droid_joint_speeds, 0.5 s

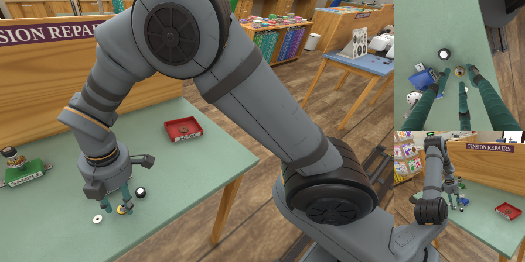R joints -8 -32 43 99 -11 43 -83, 519 271 892, 0 0 -100, -93 -36 0, 49. Torso joints 789. Base. Camera 200 292 1400, 58 -49 -65, -59 -80 7

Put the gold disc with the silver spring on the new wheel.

[0.01, -0.01, 0.07, 0.01, 0.03, -0.09, 0.03, 0.62, 0.000, 0.000, 0.000, 0.000]
